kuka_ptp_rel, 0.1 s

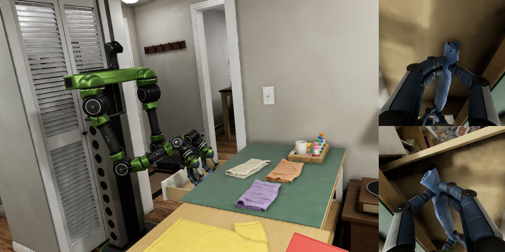R joints -34 8 104 -32 -76 -138, 521 2 777, 14 -2 -99, -97 17 -14, 2, tips 0 -19 144, 12 0 145, -12 0 145. L joints -11 -2 116 -13 -68 -164, 519 170 776, 14 1 -99, 99 9 14, 1, tips 0 18 144, 12 0 145, -12 1 145. Torso joints 516. Base. Camera 1378 -1255 1437, -55 81 -22, 83 54 -12

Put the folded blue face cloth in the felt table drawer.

R: PTP_REL {A1 -0.29, A2 -0.71, A3 0.14, A4 0.10, A5 -0.07, A6 0.46}
R: GRIP(0.1)
L: PTP_REL {A1 0.08, A2 -0.88, A3 0.07, A4 0.23, A5 0.31, A6 0.08}
L: GRIP(0.0)
